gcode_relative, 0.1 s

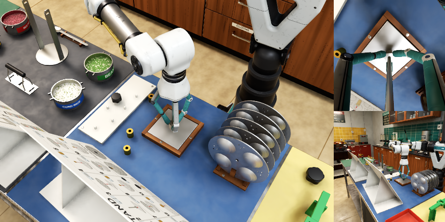R 460 -133 43, 0 0 -100, -14 99 0, 16, tips 0 -15 198, 13 7 199, -12 7 198. Base. Camera 991 162 879, -53 -32 -79, -51 86 0

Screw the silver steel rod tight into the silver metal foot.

G91 G1 X0.0 Y0.0 Z0.0 A0.0 B0.0 C0.0 S6.5
M100 (thumb) 0.0 -14.5 5.1
M100 (index) 19.3 10.0 8.9
M100 (middle) -18.2 11.6 8.9
